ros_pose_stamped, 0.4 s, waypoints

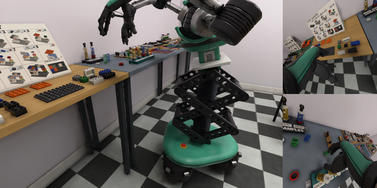R 528 -16 935, -1 -2 -100, 58 -81 1, 40, tips 15 19 124, 24 74 125, 6 74 125, -10 41 66, -22 39 60. L 362 432 1021, -1 -1 -100, -98 -19 1, 96, tips 15 12 123, 21 -106 124, 4 -106 125, -13 -107 122, -28 -104 102. Base. Camera 90 1010 1042, 29 -87 -41, -95 -30 -3
right_pose: {position: {x: 0.5276, y: -0.0157, z: 0.9347}, orientation: {x: 0.952, y: 0.306, z: -0.009, w: 0.007}}
right_gripper: {position: 0.0396}
right_thumb: {thumb_x: 0.0150, thumb_y: 0.0194, thumb_z: 0.1245}
right_index: {index_x: 0.0238, index_y: 0.0741, index_z: 0.1255}
right_middle: {middle_x: 0.0063, middle_y: 0.0740, middle_z: 0.1255}
right_ring: {ring_x: -0.0100, ring_y: 0.0405, ring_z: 0.0659}
right_little: {little_x: -0.0216, little_y: 0.0388, little_z: 0.0597}
left_pose: {position: {x: 0.3615, y: 0.4315, z: 1.0215}, orientation: {x: 0.773, y: -0.635, z: -0.002, w: 0.007}}
left_gripper: {position: 0.0960}
left_thumb: {thumb_x: 0.0151, thumb_y: 0.0120, thumb_z: 0.1231}
left_index: {index_x: 0.0211, index_y: -0.1057, index_z: 0.1242}
left_middle: {middle_x: 0.0040, middle_y: -0.1062, middle_z: 0.1253}
left_ring: {ring_x: -0.0125, ring_y: -0.1069, ring_z: 0.1216}
left_little: {little_x: -0.0281, little_y: -0.1044, little_z: 0.1022}
base: {forward: 0.0000, left: 0.0000, turn_left: 0.000}

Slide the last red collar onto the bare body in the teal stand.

right_pose: {position: {x: 0.5274, y: 0.0884, z: 0.8491}, orientation: {x: 0.945, y: 0.326, z: 0.000, w: 0.001}}
right_gripper: {position: 0.0397}
right_thumb: {thumb_x: 0.0150, thumb_y: 0.0192, thumb_z: 0.1245}
right_index: {index_x: 0.0238, index_y: 0.0742, index_z: 0.1255}
right_middle: {middle_x: 0.0063, middle_y: 0.0741, middle_z: 0.1254}
right_little: {little_x: -0.0213, little_y: 0.0387, little_z: 0.0598}
left_pose: {position: {x: 0.3615, y: 0.4315, z: 1.0210}, orientation: {x: 0.773, y: -0.635, z: -0.002, w: 0.007}}
base: {forward: -0.0002, left: 0.0000, turn_left: 0.000}
